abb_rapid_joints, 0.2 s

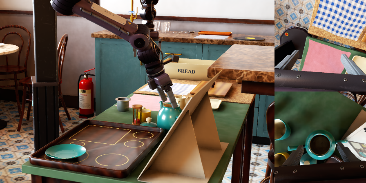R joints -57 56 29 104 -38 -14 59, 325 -491 118, 42 4 -91, 9 -100 0, 88. L joints 92 30 -115 109 -66 -6 55, 402 105 203, 0 0 -100, 93 -37 0, 110. Torso joints 902. Base. Camera -216 -2091 557, 24 94 -23, 97 -25 1
T_ROB_R: MoveAbsJ [-56.8,55.6,29.1,103.8,-38.3,-13.9,59.4], vmax, fine, tool0;
T_ROB_R: g_MoveTo 88.2;
T_ROB_L: MoveAbsJ [92.0,30.3,-115.4,108.5,-66.1,-5.9,55.2], vmax, fine, tool0;
T_ROB_L: g_MoveTo 110.0;
Set_torso [902.5];
Set_base [0.0,0.0,0.0];

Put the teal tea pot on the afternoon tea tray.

T_ROB_R: MoveAbsJ [-53.3,54.9,26.0,102.0,-38.1,-14.7,57.9], vmax, fine, tool0;
T_ROB_L: MoveAbsJ [92.0,30.3,-115.4,108.7,-66.1,-5.9,55.2], vmax, fine, tool0;
Set_base [-0.1,0.1,0.0];
